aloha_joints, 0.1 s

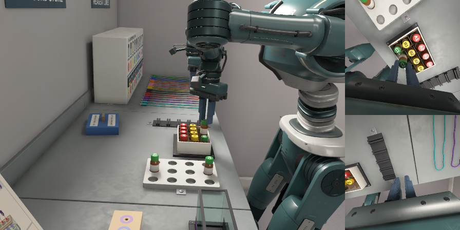R joints 107 68 -117 129 -92 78 -120, 344 -266 138, -1 0 -100, -1 -100 0, 13. L joints 95 16 -108 119 -94 73 -32, 310 16 103, 0 1 -100, 71 -70 -1, 20. Torso joints 467. Base. Camera 414 942 426, 0 -95 -32, -100 -2 5
[1.654, 0.288, -1.892, 2.075, -1.641, 1.277, -0.565, 0.18, 1.862, 1.179, -2.034, 2.247, -1.602, 1.360, -2.090, 0.12, 0.467, 0.000, 0.000, 0.000]

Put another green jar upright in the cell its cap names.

[1.609, 0.271, -1.934, 2.055, -1.703, 1.250, -0.548, 0.00, 1.862, 1.179, -2.034, 2.247, -1.602, 1.359, -2.090, 0.12, 0.467, 0.000, 0.000, 0.000]
